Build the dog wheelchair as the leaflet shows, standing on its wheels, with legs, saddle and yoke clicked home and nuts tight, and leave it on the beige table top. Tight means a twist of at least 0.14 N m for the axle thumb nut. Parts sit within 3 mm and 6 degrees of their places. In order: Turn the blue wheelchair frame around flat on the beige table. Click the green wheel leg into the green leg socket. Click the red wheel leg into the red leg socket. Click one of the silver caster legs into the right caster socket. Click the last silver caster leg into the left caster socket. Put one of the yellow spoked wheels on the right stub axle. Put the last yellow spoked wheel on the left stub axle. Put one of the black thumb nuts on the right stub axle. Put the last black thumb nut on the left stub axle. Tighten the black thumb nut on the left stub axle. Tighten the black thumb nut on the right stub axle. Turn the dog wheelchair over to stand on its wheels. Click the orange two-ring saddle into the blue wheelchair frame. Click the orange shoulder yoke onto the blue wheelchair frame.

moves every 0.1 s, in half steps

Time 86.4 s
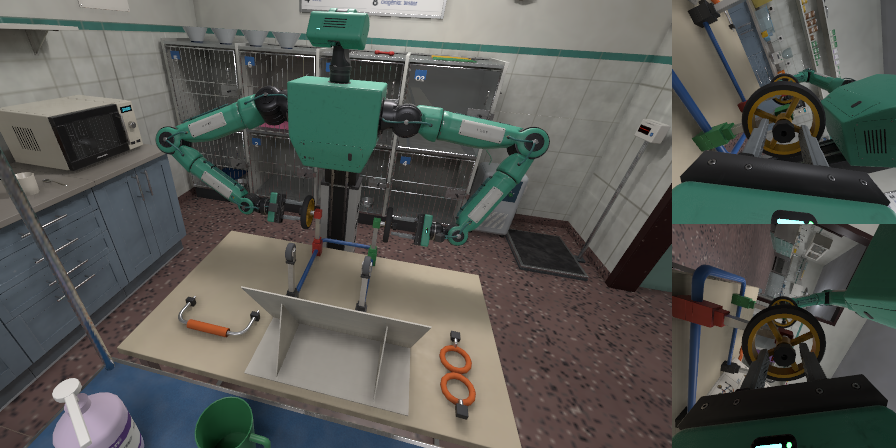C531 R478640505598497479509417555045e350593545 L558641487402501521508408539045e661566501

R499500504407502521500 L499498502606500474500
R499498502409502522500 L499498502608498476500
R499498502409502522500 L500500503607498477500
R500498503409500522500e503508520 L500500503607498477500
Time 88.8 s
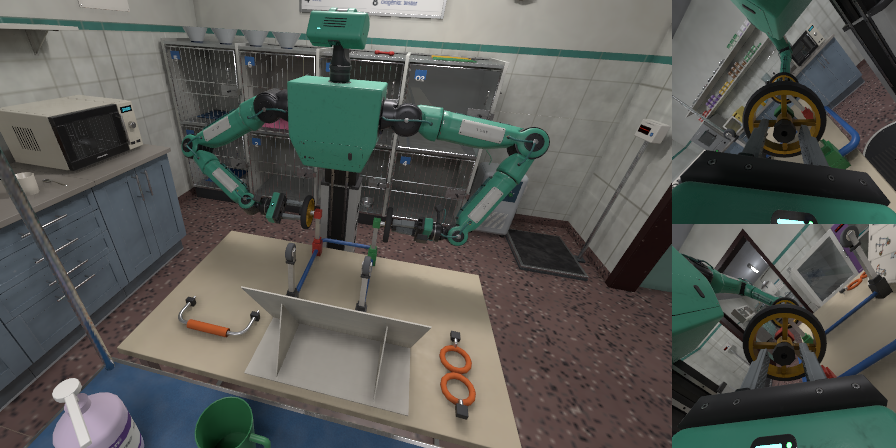C531 R478640506598497479484555418045e358607573 L558641487402501521512583554045e661566501

R499498502500500500460 L500500503499500502460
R500500500500500500460 L499498502500500500460
L499498502
hold
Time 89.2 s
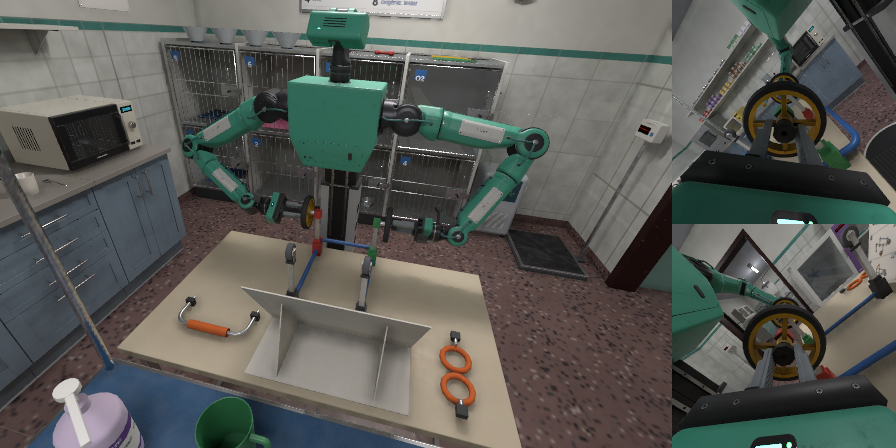C531 R478640505598497479484555418029e358607573 L558641487402500522512583554029e661566501

L500498503500500500471
R500498503507500500500 L500498503492500501500
R500498503544500491500 L500498503456500509500
R499500502584500480500 L500498503416500520500
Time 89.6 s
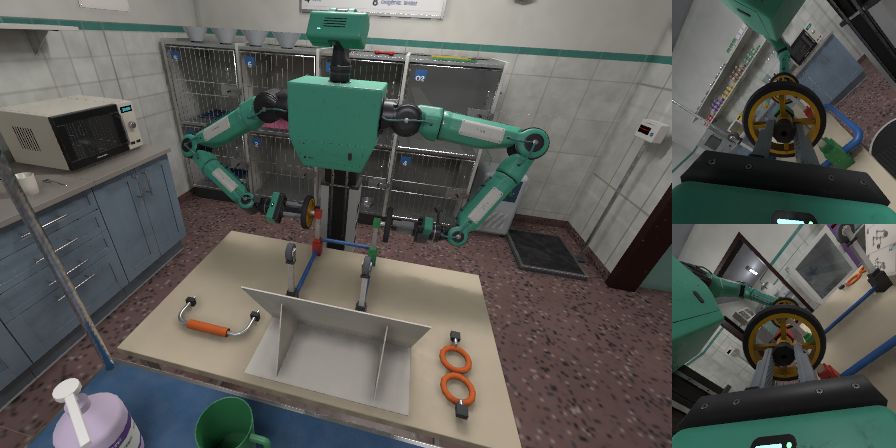C531 R478640505598497479486566426029e357606572 L558641487402500521509590542029e661566501

R500500500604500478500 L499498502396500522500
R500500500607498477500 L499498502393500523500
R500500500607498477500 L499498502393500523500
R500500500607498477500e485482464 L499498502392500522500
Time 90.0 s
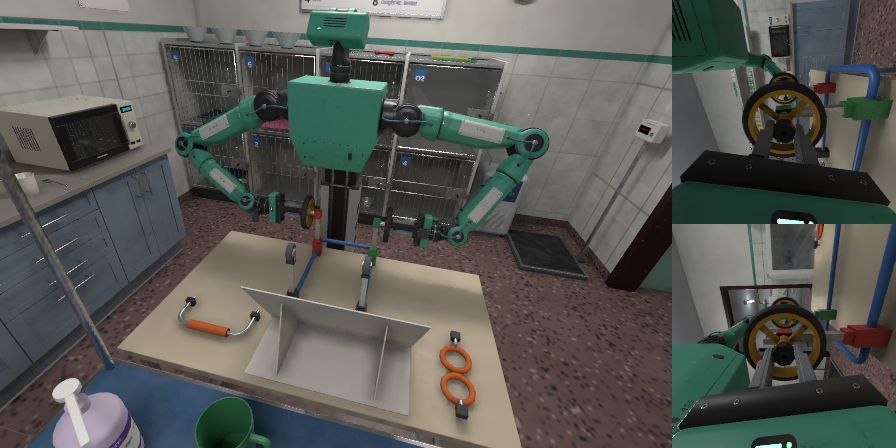C531 R478639505598497479502600495029e355603566 L558641487402500521493594467029e661566501

R500500503608498476500 L499498502391502523500
R500502503606498474500 L499500502392502522500
R502502501606498474500 L500500503392500522500
R502502501606496474500 L500500503392500522500
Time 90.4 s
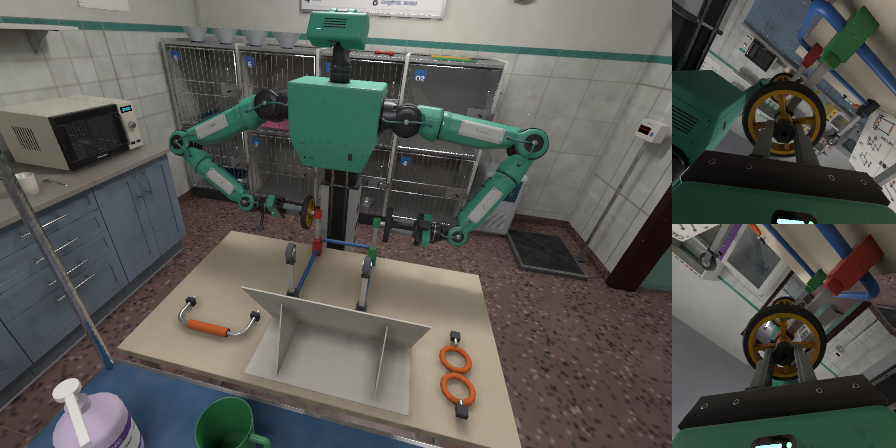C531 R478639505598497478517571568029e352600560 L558641487402500522480539410029e661567501

R500502503606496474500e491484461 L499500502392500522500
R500502503606498474500 L499500502392500522500
R500504503608498476500 L499500502392500522500
R500504503606498474500 L499500502393498520500
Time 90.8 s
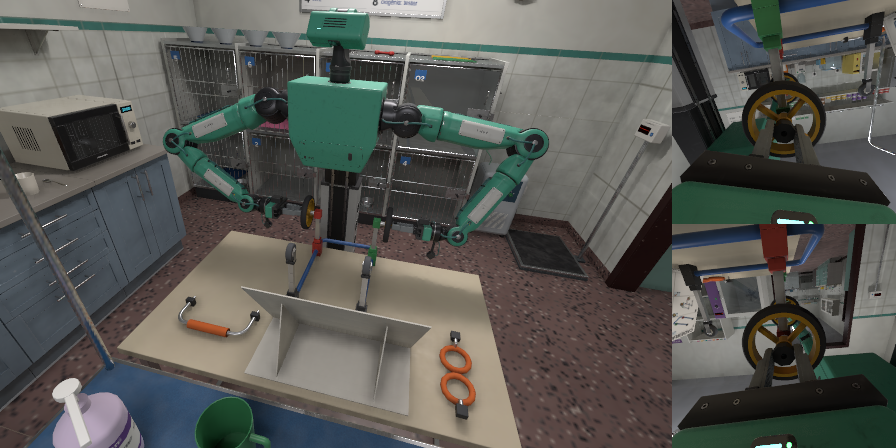C531 R478639505598498478522498598029e351596553 L557641487402500522480459411029e661567501

R500504503606498474500 L499500502392498522500
R500502503606496474500 L499500502392500522500
R502502504607496473500e495484459 L499500502392500522500
R502502504607498473500 L499500502393500523500
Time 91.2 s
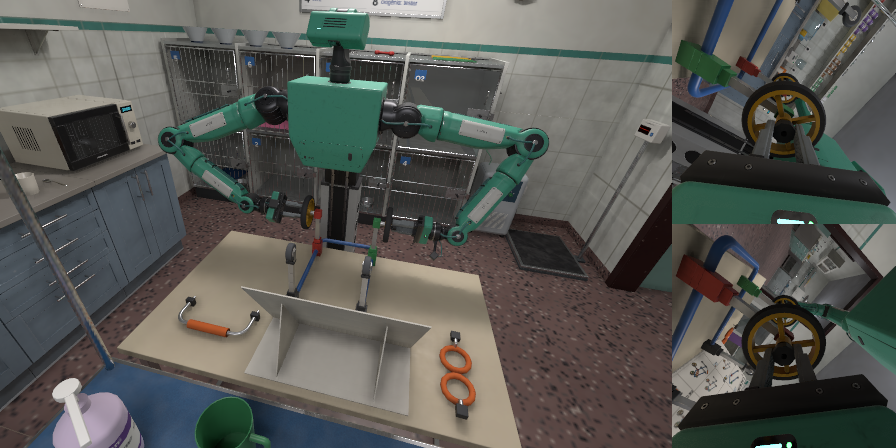C531 R478639505598498478513425565029e350593547 L557641487402500521493405469029e661566501

R502502504607496473500 L499498502393500523500e500492493
R502502504607496473500 L499498502392498522500
R502500504605496473500 L499498502382500525500
R502500504605498473500 L499498502387500525500
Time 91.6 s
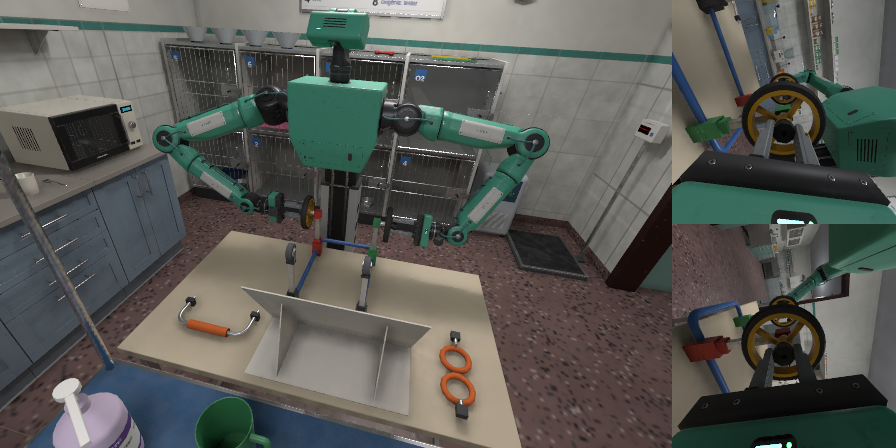C531 R478639505598498478496400491029e349589539 L557641487402500521510412546029e661566500

R502500504606498472500 L499498502391498523500
R502500504606498472500 L499498502392498522500
R502498504606498472500e507492463 L499498502393500523500
R503498502603498472500 L499498502396500522500
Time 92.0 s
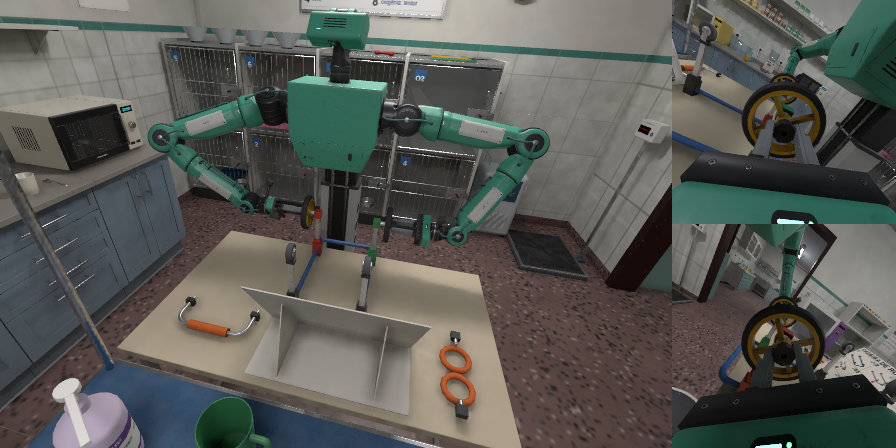C531 R478640505598499479482439423029e350586531 L557641487402500521521474594029e661566500

R503498502582500476500 L499498502420498518500
R503498502558500483500 L499498502447500511500
R503498502530500490500 L499498502472500504500
hold
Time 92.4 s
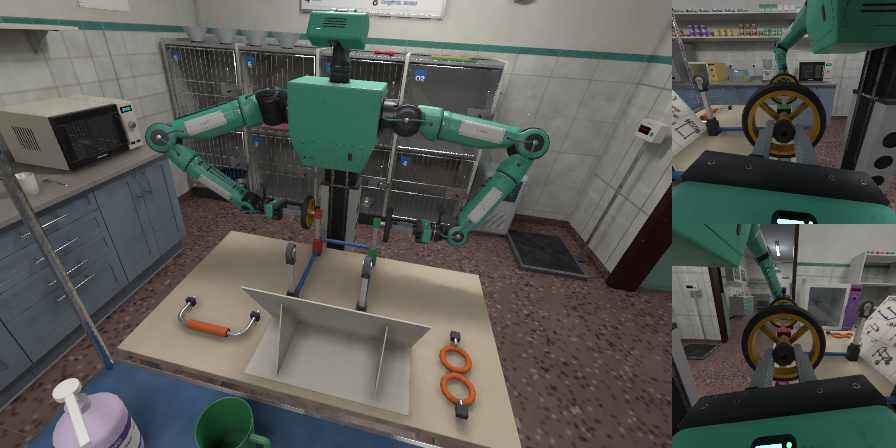C531 R478640505598498479479482404029e351584526 L557641487402500521521519596029e661566501

hold
R499498502500500500500
hold
hold
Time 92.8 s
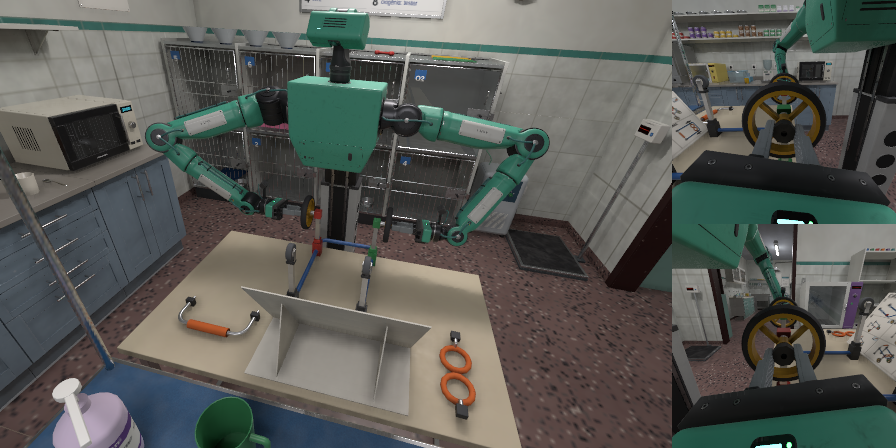C531 R478640505598498479479483404029e351584526 L557641487402500521521519596029e661566501

hold
R500498503498500499516 L500498503500498500516
hold
hold
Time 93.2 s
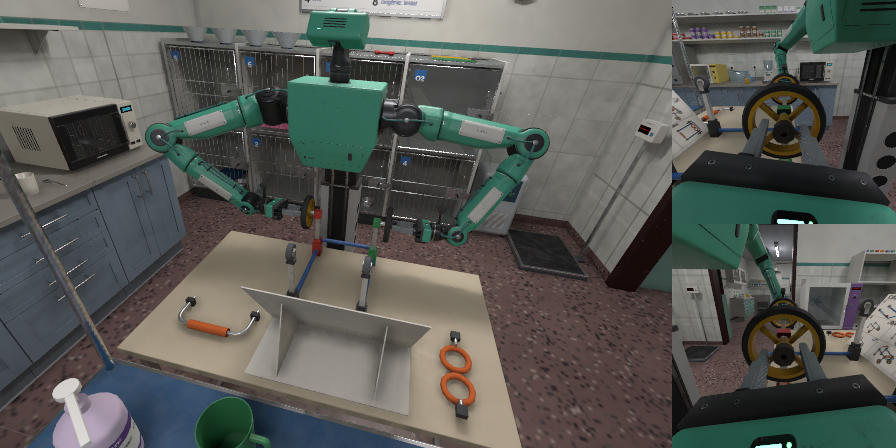C531 R478640505598498479479482404045e351584526 L557641487402500521520519596045e661566501

L499500502
R499500502497500500500 L499500502501500498500
R500500503462500507500 L499500502534500491500
R500498503420502518500 L499498502578500483500
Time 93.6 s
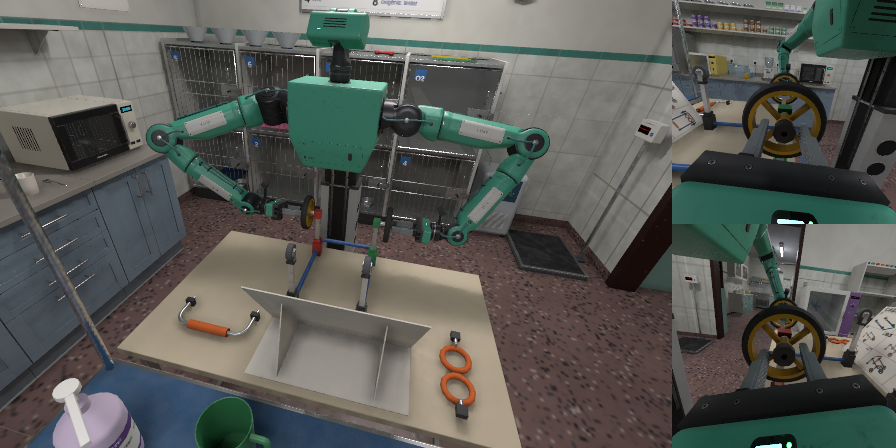C531 R479640505598497479480463409045e351585527 L557641487402501521521500598045e661566501

R500498503398502524500 L500498503601500478500
R498500503395502524500 L500500503607500477500
R499500502394502526500 L499500502608498476500
R499500502394502526500 L499498502608498476500
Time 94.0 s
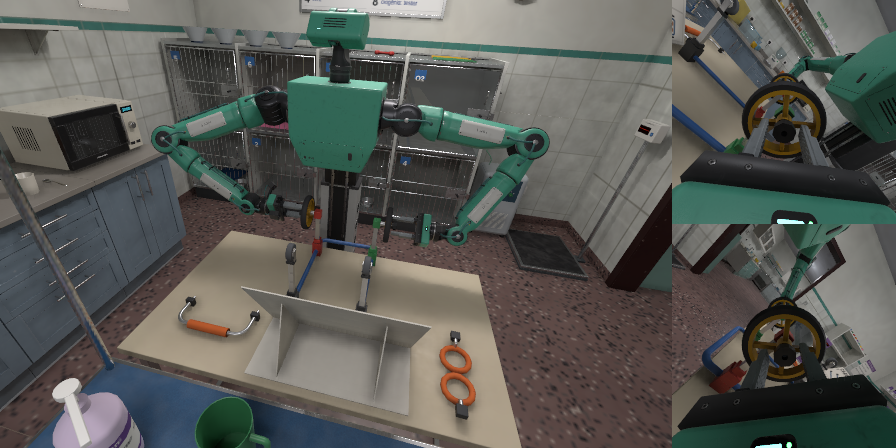C531 R479640505598497479490407464045e350589537 L557641487402501521514427567045e661566501

R499498502394500526500 L499498502608500476500
R499500502394500526500 L500500503607500477500
R499500502393502523500 L500500503605498476500
R499500504393502523500 L499498502606498474500
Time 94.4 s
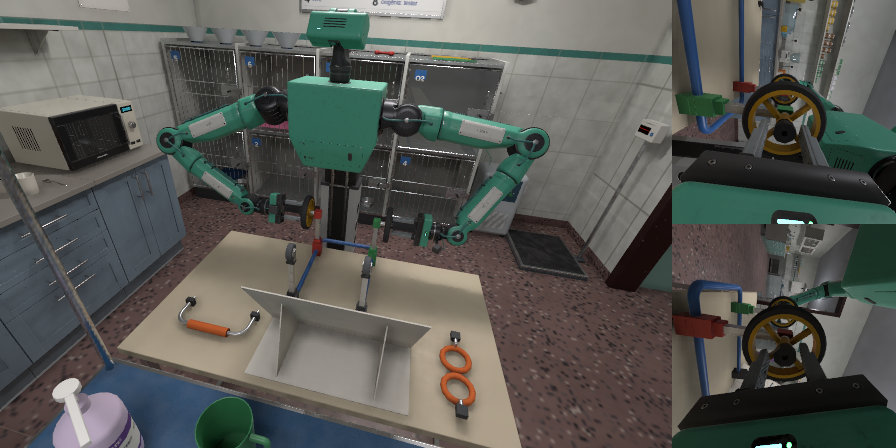C531 R479640505598497479506409542045e350593545 L557641487402501521498400494045e661566501

R499498504394502526500 L499498502608500476500
R499498502394502526500 L500498503607500477500
R499500502394502526500 L500500503607500477500
R499500502394502526500e505512524 L499500502608498476500
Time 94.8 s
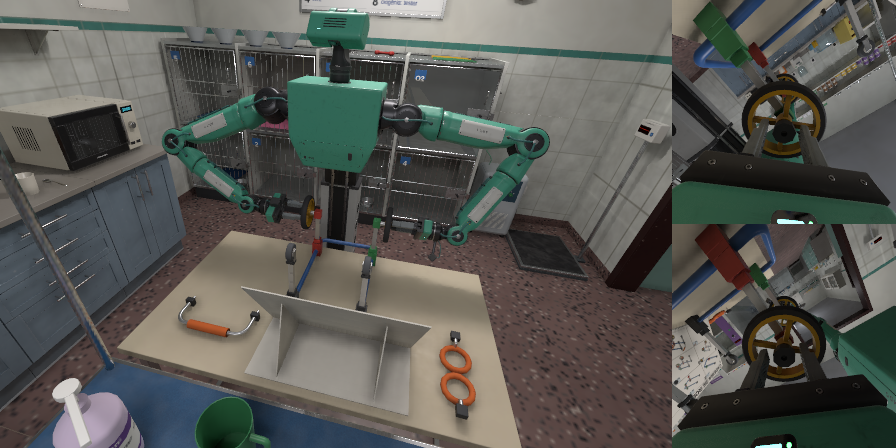C531 R478640505598497479520469593045e351596552 L557641487402501521483436425045e661566501

R500498503395500524500 L499498502608498476500
R500498503395500524500 L500498503607500477500
R500500503392502524500 L500498503607500477500
R500500503392502524500 L500498503607500477500
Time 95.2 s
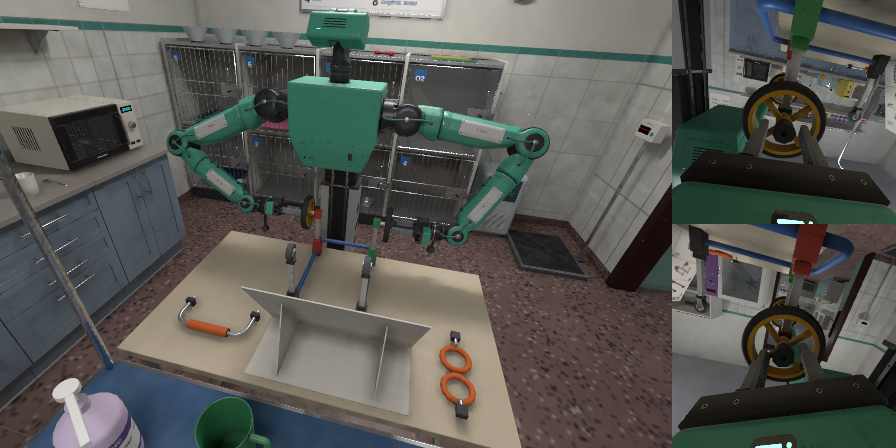C531 R479640505598497479520549585045e352599558 L557641487402501521479513403045e661566501

R500498503393502523500 L499498502608500476500
R499498502395502524500 L499500502608500476500
R499500502394502526500 L499498502605500476500
R500498503392502524500 L500498503605498476500
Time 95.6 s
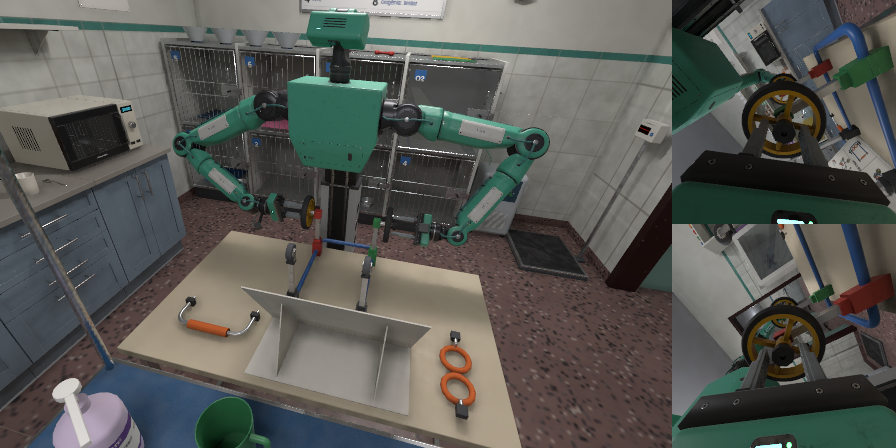C531 R479640505598498479507597523045e354603565 L557641487402501522488581443045e661566500

R500498503393500523500e511516526 L500498503607498477500
R500498503395500524500 L499500502607500477500
R499500502395502524500 L500500500607500477500
R499500502395502524500 L499498502607500477500
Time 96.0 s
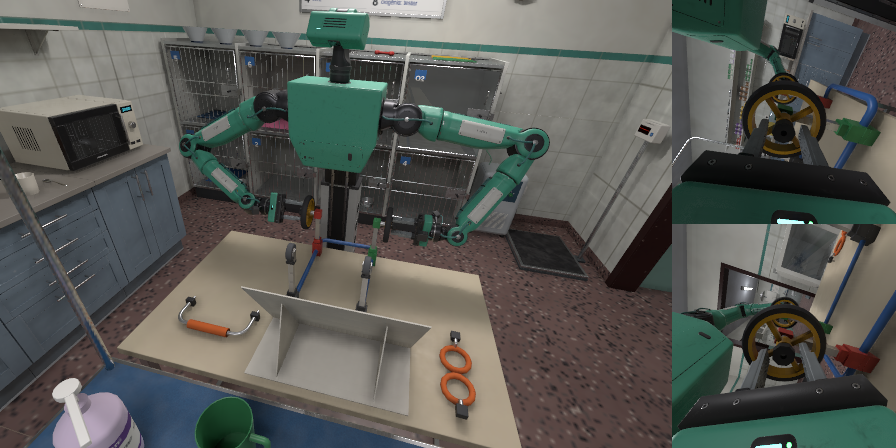C531 R478640505598498479491584447045e357606571 L557641487402500521504598519045e661566500

R500498503414502518500 L500498503587500480500
R500498503440500513500 L500498503560500487500
R500500503468500506500 L499498502530498493500
hold
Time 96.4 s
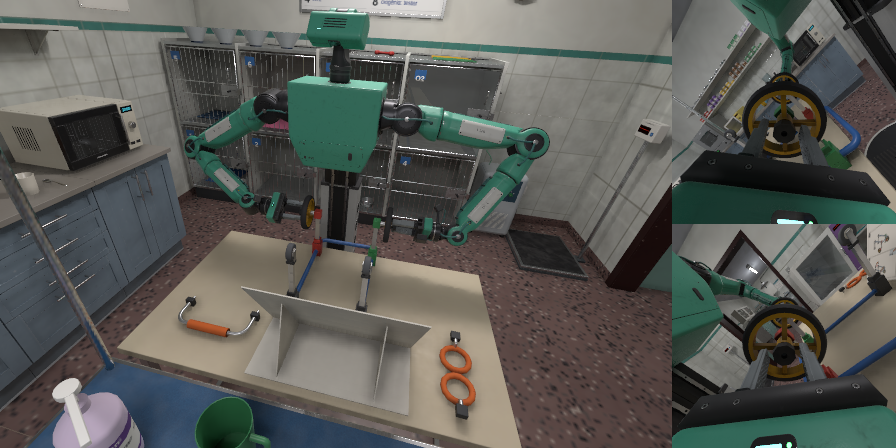C531 R479640505598497479484557419045e359609575 L557641487402500521512583554045e661566500

L500498503503500500500
R499498502500500500460 L500500503500500500460
R499498502500500500460 L500500503500500500460
R499498502500500500464 L499498502500500500461
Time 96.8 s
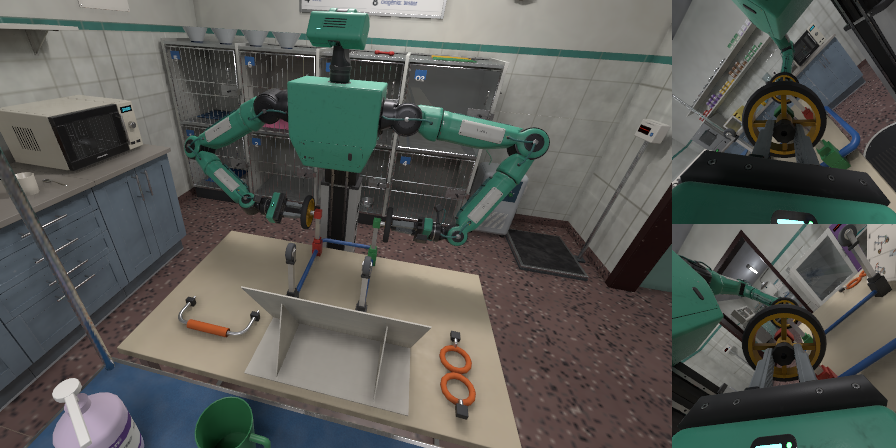C531 R478640505598497479484557419029e360609575 L557641487402500521512583555029e661566500

hold
R500498503503500500500 L499498502496500502500
R500498503536500492500 L499498502466500509500
R500498503575500483500e484484471 L499498502426500515500
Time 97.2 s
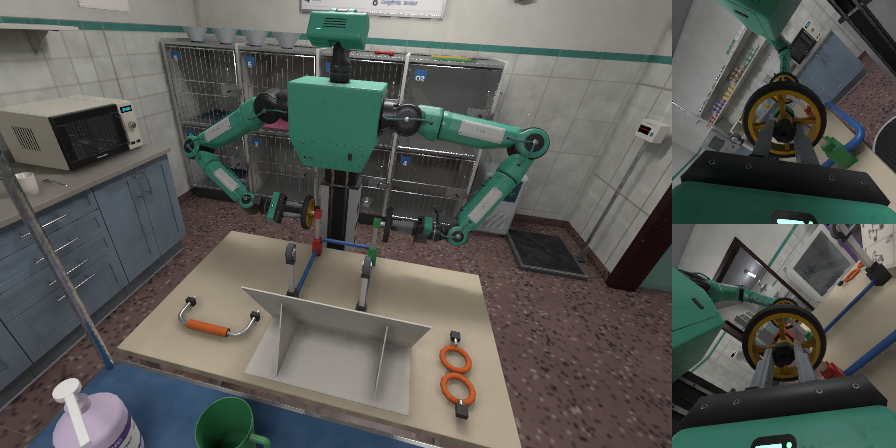C531 R479640505598497479487571431029e359608575 L557641487402500521509592539029e661566500

R499498502596498479500 L499498502404502521500
R499498502602498476500 L499498502399502522500
R499500502602498476500 L499498504399502522500
R499500502602498476500 L499498504399502522500
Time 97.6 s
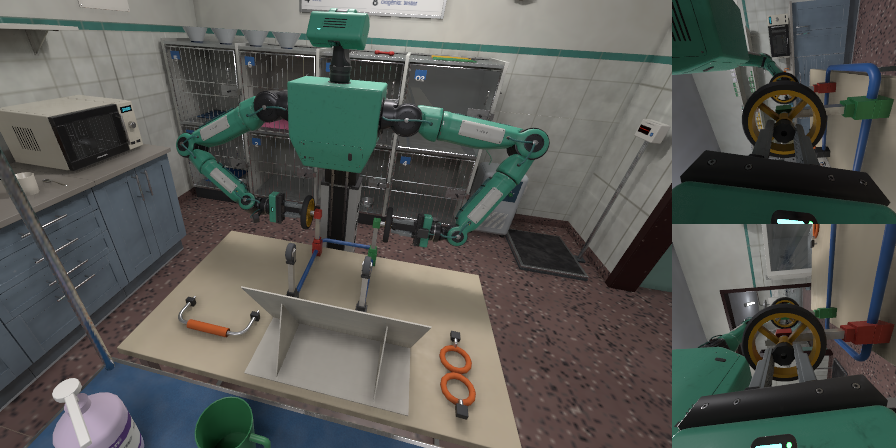C531 R479639505598497478502600499029e355604568 L557641487402500521493594466029e661566501

R499500502602498476500 L499498504400502520500
R499502502601498475500 L499500502398502519500
R500502500601498475500 L499500502398502519500
R500502500601498475500e492486464 L499500502398502519500
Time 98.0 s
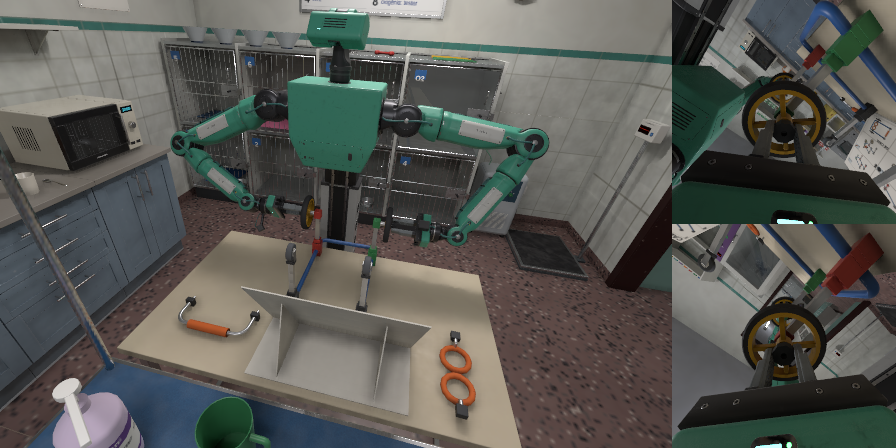C531 R479639505598498478517571568029e353601562 L557641487402500521481544412029e661567501

R499502502601498475500 L499500502398500519500
R500504503603498475500 L499500502398500519500
R500504503603498475500 L499500502398500519500
R500504503601498475500 L499500502398500519500
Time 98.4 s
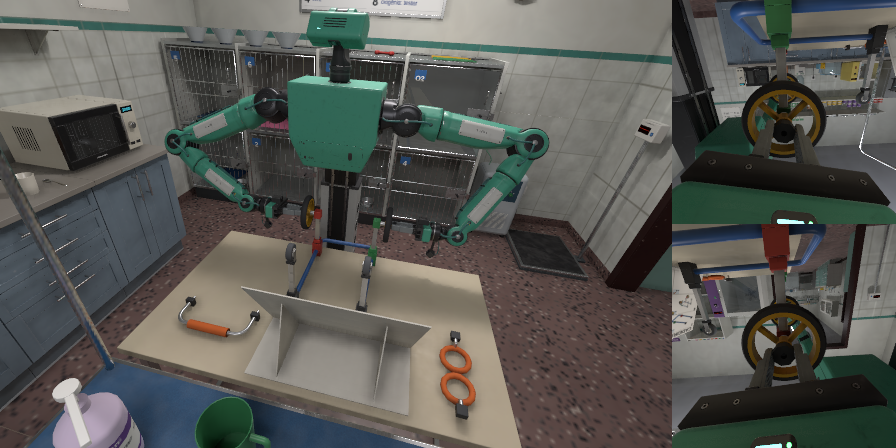C531 R479639505598497478522500598029e351598556 L557641487402500522480469407029e661567501

R500504503601498475500 L499500502398500519500
R500504503602498476500 L499500502398500519500
R502504504602498476500 L499500502398500519500
R502504504602498476500e497486460 L499500502398500519500
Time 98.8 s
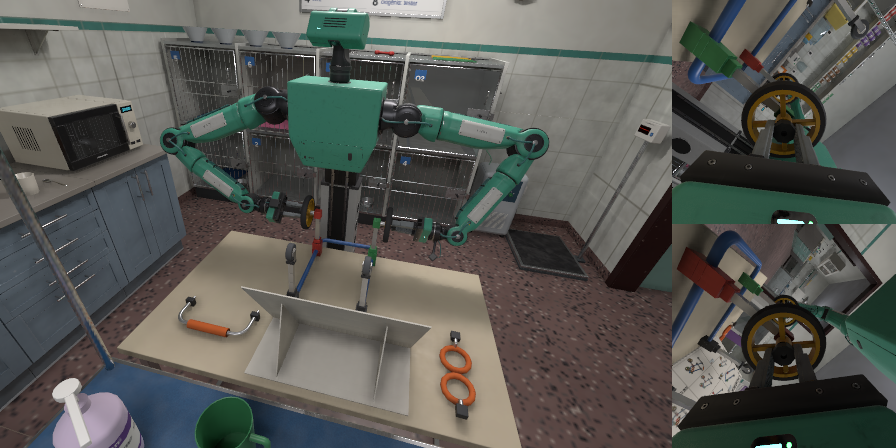C531 R479639505598498478514430570029e350595550 L557641487402500522490412454029e661567501

R502504504602498474500 L499500502397498521500
R502502504602498474500 L499500502397498521500
R502502504601496475500 L499500502398500519500
R501502506602496474500 L499498502400498520500
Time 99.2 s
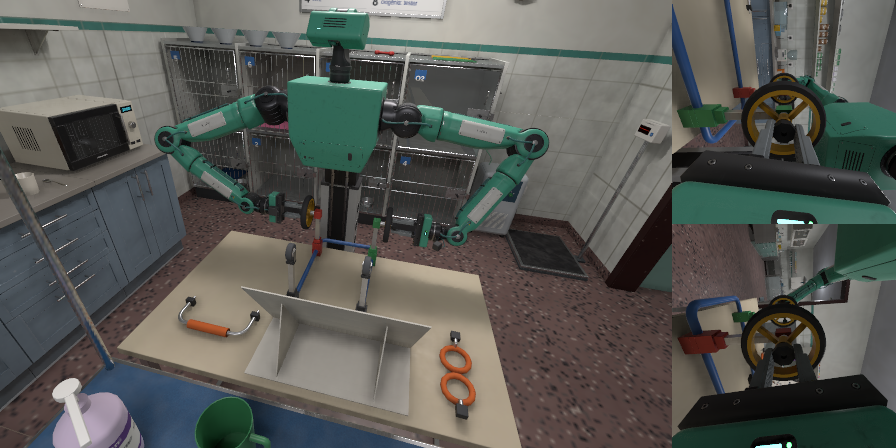C531 R479639505598498478498400501029e349591543 L557641487402500521506404528029e661567501

R504500505602496474500 L499498502400498520500
R504500505602498474500 L499498502397500521500
R504500505600498472500 L499498502397498521500
R502498504600498472500e507484448 L498498503399498522500
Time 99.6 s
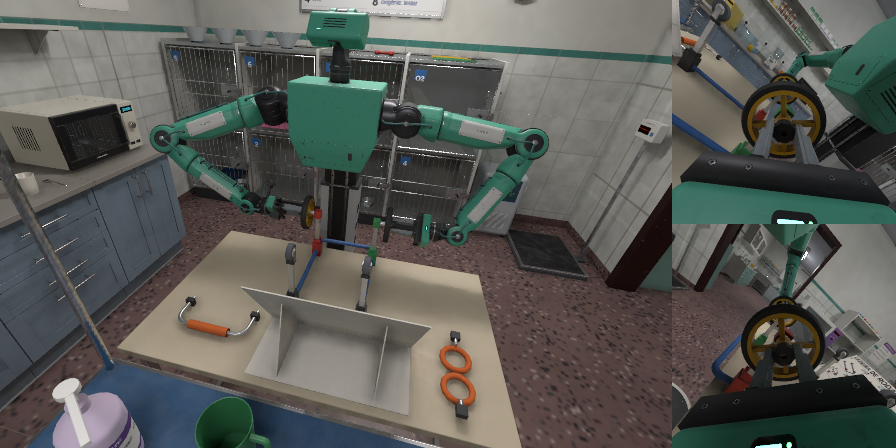C531 R479640505598499479484429431029e350588535 L557641487402500521519451585029e661567501

R502498504600498472500 L498498503400498520500
R503498502599498474500 L499498502402498522500
R503496502576500479500 L499498502422500517500
R503496502548500486500 L499498502450498510500
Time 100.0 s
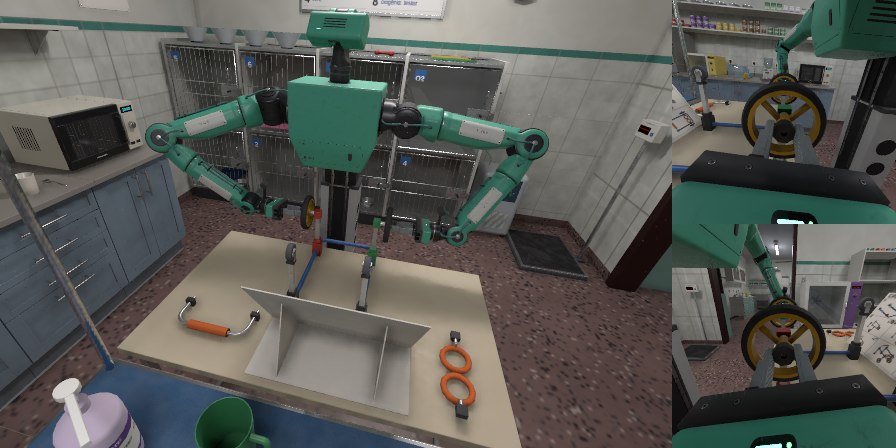C531 R479640505598499479479487403029e351584526 L557641487402500521521513597029e661567501

R502496501524500491500 L499498502476498505500
hold
L498498503498498499500
hold
R502496501498500496516 L499498502500498500516
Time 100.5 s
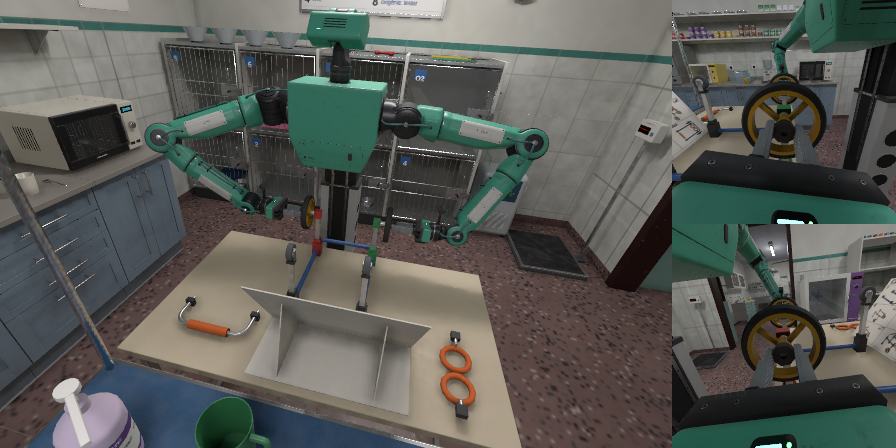C531 R479640505598499479479494402029e351584525 L557641487402500521521520596029e661567501

L499498502
hold
hold
R500500503494500501500 L500500503501500498500
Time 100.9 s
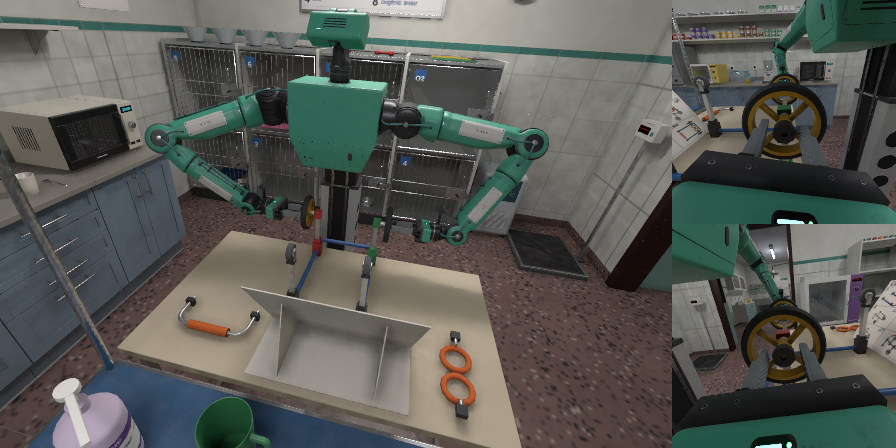C531 R479639505598497479479494402045e351584524 L557641487402500521520520596045e661567501

R500500503464500508500 L500500503534500491500
R498500503422502517500 L499500502578500483500
R498500503398502524500 L499498502601500478500
R498498503394502526500 L499498502608498476500
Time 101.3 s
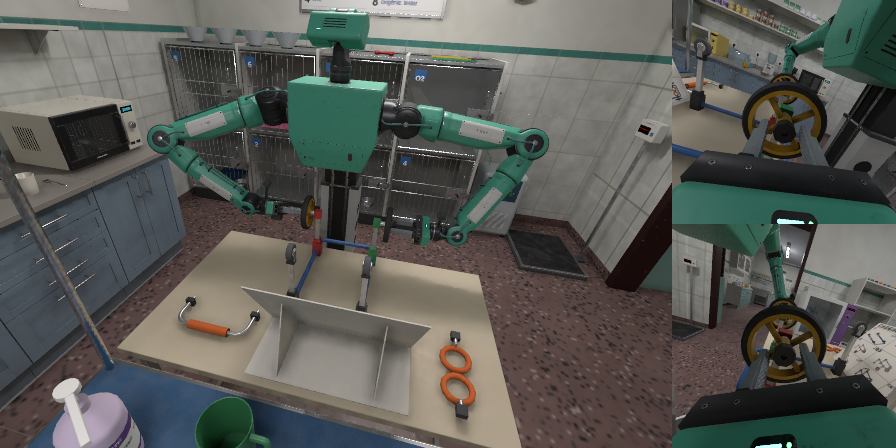C531 R479640505598497479481447417045e350587531 L557641487402500521520471594045e661567501

R499498502394502526500 L500498503608498476500
R499500502392502524500 L500500503607500477500
R500500503392500524500 L499500502607500477500
R499500502395500524500 L499498502606500474500
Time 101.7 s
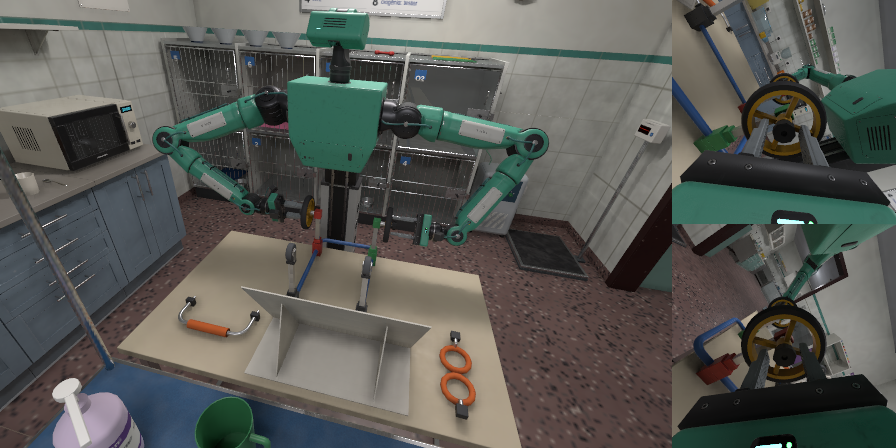C531 R479640505598497479491404472045e350591540 L557641487402500521511415552045e661567501

R499500502395502524500 L499498502606498474500
R498500503394502526500 L500500503608498476500
R499498504394502526500 L500500503607498477500
R500498503393502523500 L500498503607500477500
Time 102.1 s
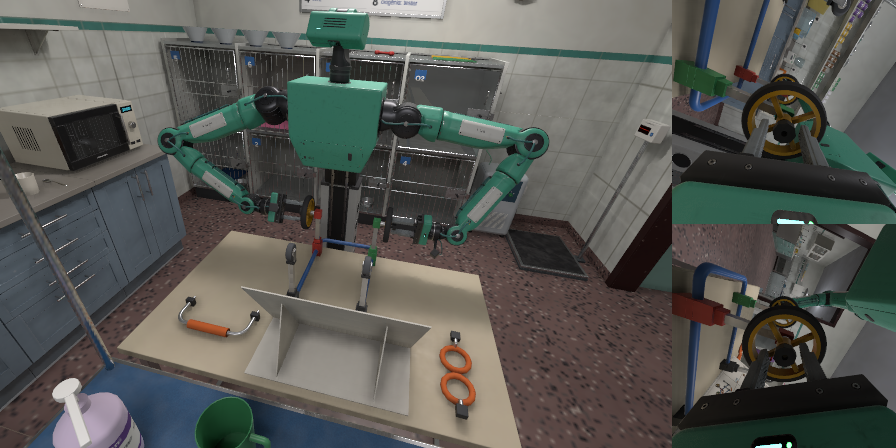C531 R479640505598498479510419558045e350594548 L557641487402501521492407465045e661566501

R500498503393500523500 L499498502607500477500
R499500502394502526500e502510524 L499498502608500476500
R499500502394502526500 L499500502608500476500
R499498502395502524500 L500500503605500476500
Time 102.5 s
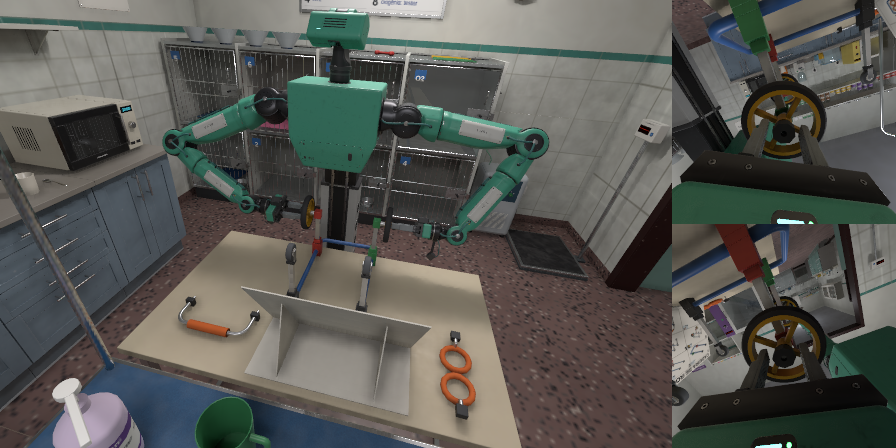C531 R479640505598497479520488597045e351597553 L557641487402501521480463410045e661566501

R500498503393502523500 L500498503605498476500
R499500504392502524500 L500498503608498476500
R499500504394502526500 L499498502608500476500
R499498502394502526500 L499498502607500477500
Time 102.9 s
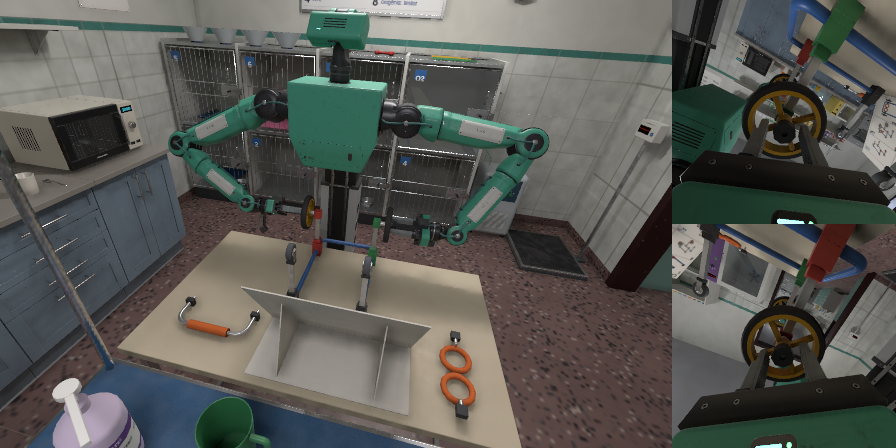C531 R479640505598497479518564575045e353601560 L557641487402501522481542411045e661566501

R500498500393500523500 L499498502607500477500
R500498503393500523500 L500500503607500477500
R500500503395502524500 L500500503608498476500
R500500503395502524500 L499498502608498476500
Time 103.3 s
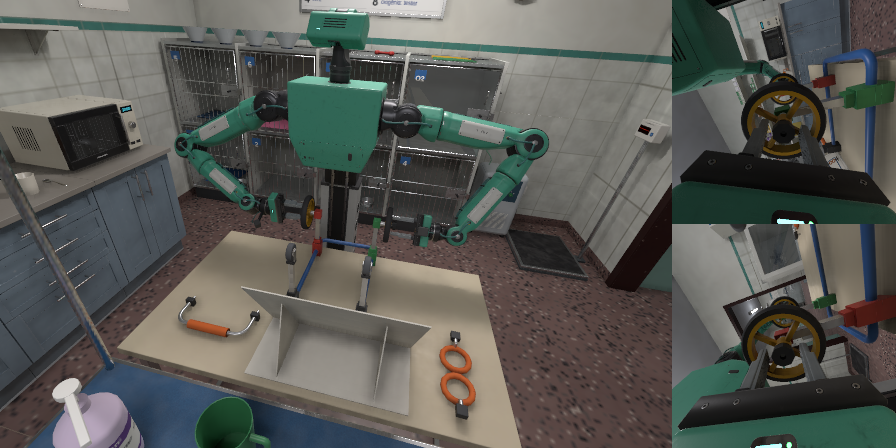C531 R479640505598497479504600505045e355604567 L557641487402501521494595470045e661567501

R500498503393502523500e513516527 L499498502607500477500
R500498503393502523500 L499498502604500478500
R499498502414502518500 L499498502586500482500
R499500502442500514500 L500498503560500487500
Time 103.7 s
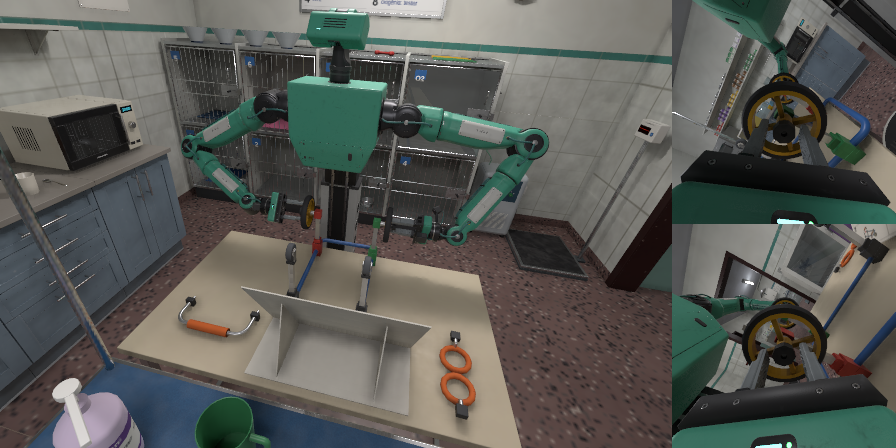C531 R479639505598497479489576436045e358608573 L557641487402500521509591542045e661567501

R500500503470500507500 L500498503530500493500
R500498503489500502500 L499498502510500497500
L499500502503500500500
R499500502500500500460 L499500502500500500460
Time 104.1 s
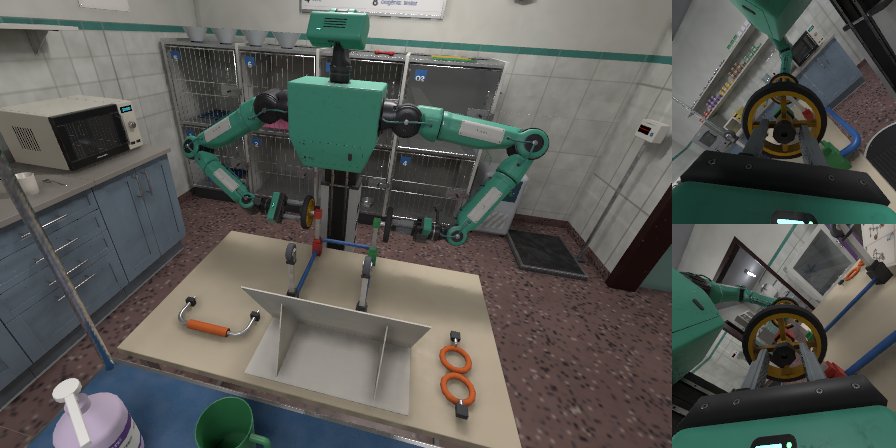C531 R479639505598497479486566426045e359608574 L557641487402500521512583554045e661567501

R499500502500500500460 L500498503500500500460
R499498502500500500470 L500498503500500500468
hold
L500498503496500502500
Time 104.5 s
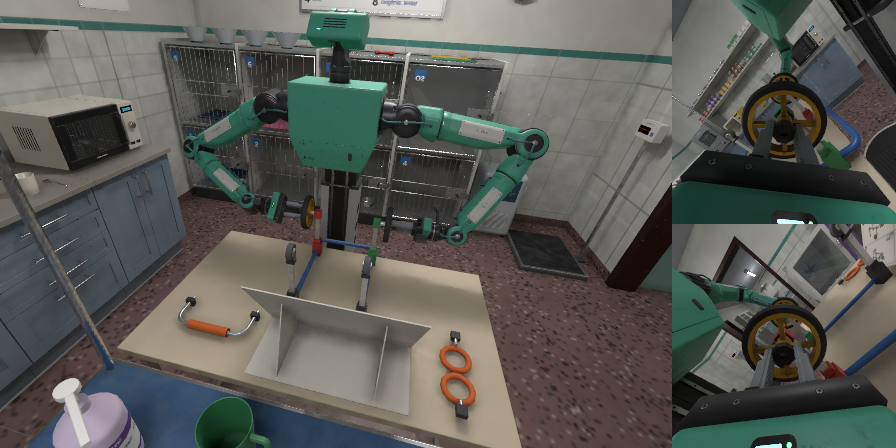C531 R479640505598497479486566426029e359608574 L557641487402500521512583554029e661567501

R500498503515500496500 L500498503464500508500
R500498503536500492500 L500498503424500516500
R499498502546500489500 L500498503402500522500
R499498502546500489500 L500498503398500524500
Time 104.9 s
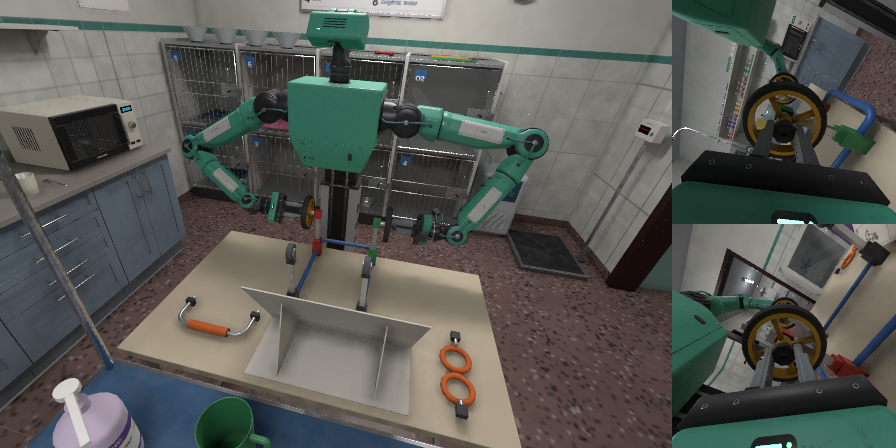C531 R479640505598497479490581442029e358607572 L557641487402500521503599511029e661567501

R499498502546500489500 L500498503396502522500
R499500502546500489500 L500498503396502522500
R499500502547500490500 L500498503396502522500
R500500500547500490500 L500500503396502522500
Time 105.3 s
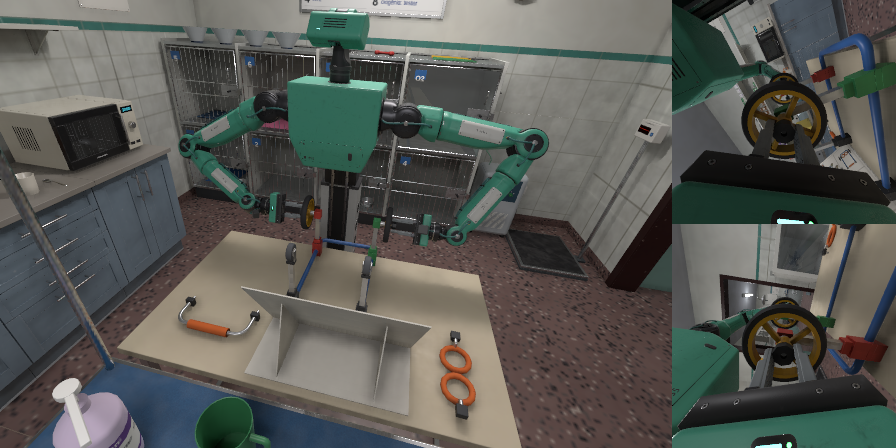C531 R479639505598497479497596473029e356606570 L557641487402500521487578439029e661567501

R500500500546500489500 L500500503396502522500
R499500502546500489500 L500500503397500521500
R500500500546498489500 L500500503397500521500
R500500500546498489500 L500500503394502521500
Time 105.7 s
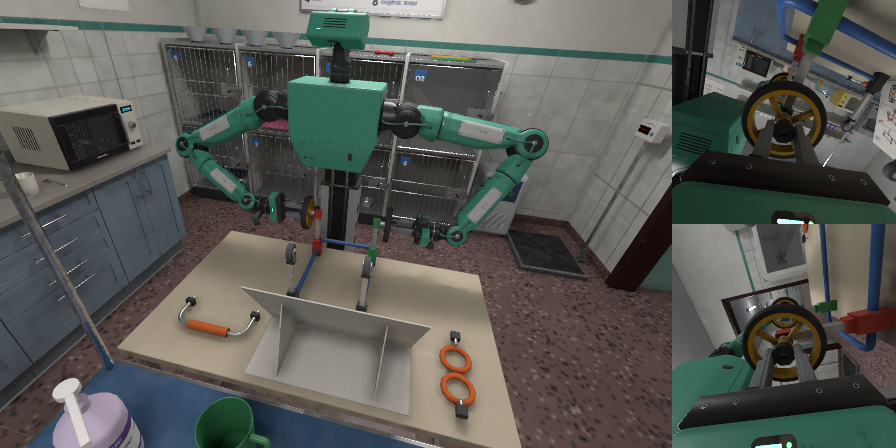C531 R479639505598497479504600508029e355604567 L557641487402500521479511403029e661567501

R499502502546500489500 L500500503394500521500
R499502502547498487500e493492480 L499500502396500520500
R499502502547498487500 L499500502396500520500
R499502502546500489500 L500500500396500520500
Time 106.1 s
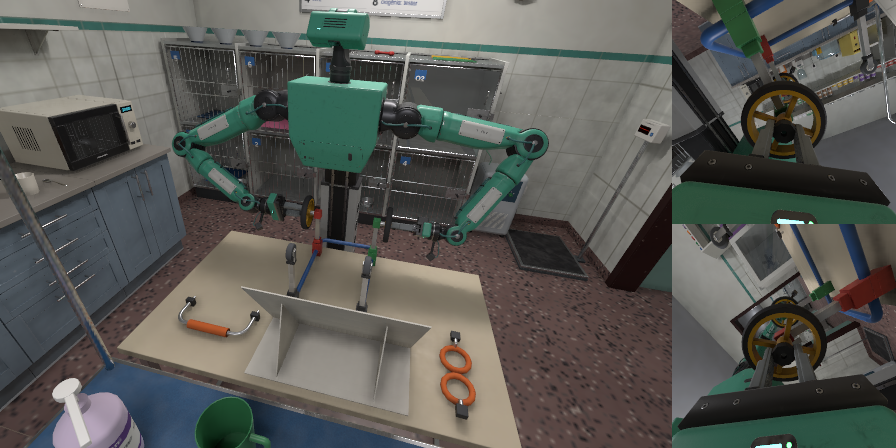C531 R479639505598497479512590542029e354602563 L557641487402500521484436425029e661567502

R499502502546500489500 L500500500396500520500
R499502502547498487500 L500500500397500521500
R499502502547498487500 L500500500396500520500
R499504502546500489500 L500500500394500521500
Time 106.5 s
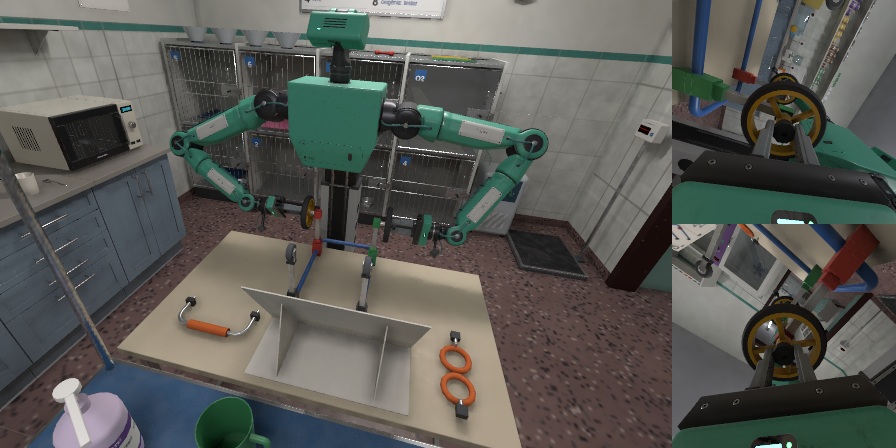C531 R479639505598497479517569570029e353601561 L557641487402500521498400491029e661567502

R499504502546500489500 L500500500394500521500
R499504502548498489500 L499498502397500521500
R499504502548500489500 L500498500397500521500
R499504502546500489500 L500498500396500522500
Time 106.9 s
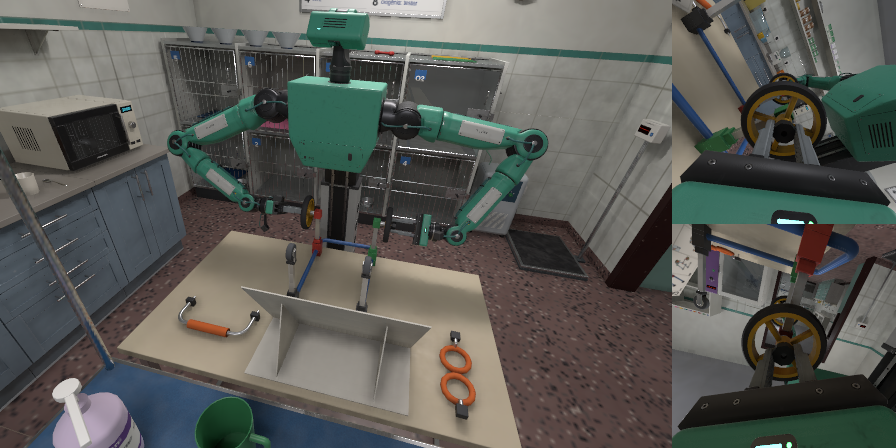C531 R479639505598497479521539590029e352599558 L557641487402500521514423563029e661567502

R500504503546498489500 L499498502396500522500
R500504503546500489500 L499498502397498521500
R500504503536500492500 L499498502421498516500
R500504503524498495500 L499498502450500510500
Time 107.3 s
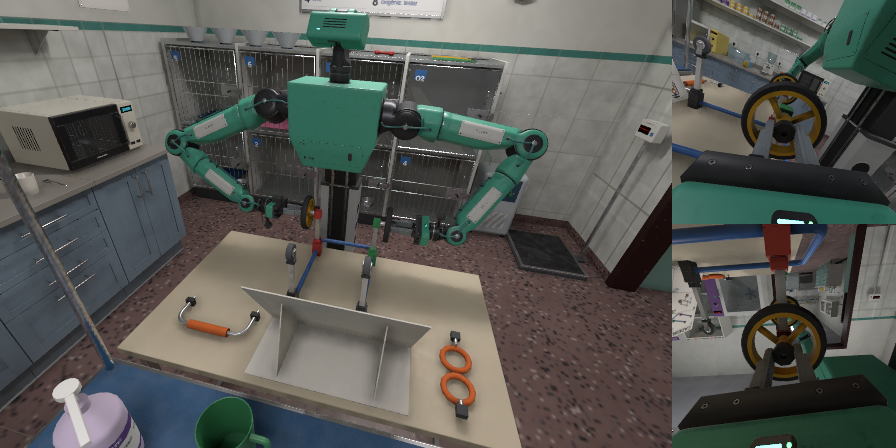C531 R479639505598497479522509597029e351598556 L557641487402500521521484596029e661567502

R500504503512500497500 L499498502474498505500
L499498502489498502500
hold
hold
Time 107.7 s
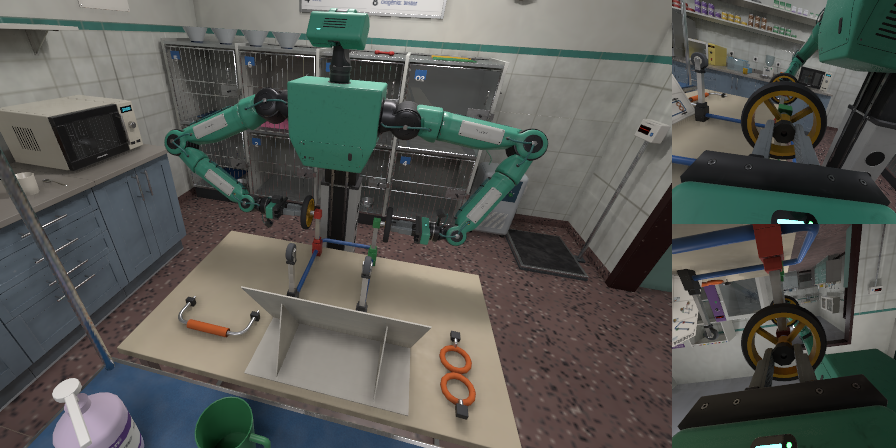C531 R479639505598497479521503598029e351598555 L557641487402500521521495598029e661568502

L499498502493498500500
L499498502489498502500
L499498502492500501500
hold
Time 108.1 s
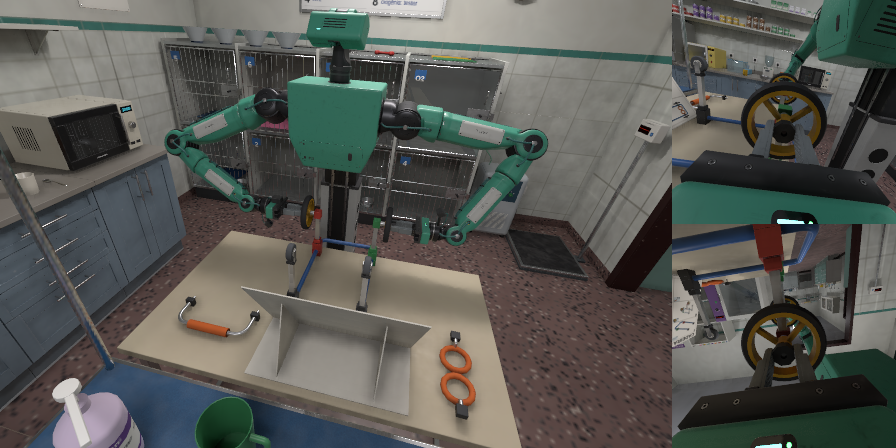C531 R479639505598497479521503598029e351598555 L557641487402500521521499598029e661568502

hold
R500502503 L499498502496498499520
R500500500500500500520
L500500503497500500500
